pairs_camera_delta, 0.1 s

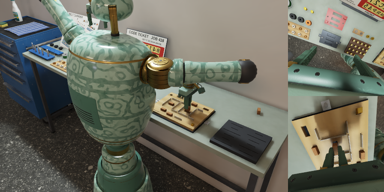R 224 50 1314, 3 84 54, -66 43 -62, 13. L -280 -434 1548, 4 84 54, 84 27 -47, 110. Base. Camera 1692, -3 -84 -54

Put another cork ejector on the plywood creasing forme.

R: position x=+0 y=+2 z=+2 grip=-13 | L: position x=+0 y=+0 z=+0 | base forward=+0 left=+0 turn_left=+0.0
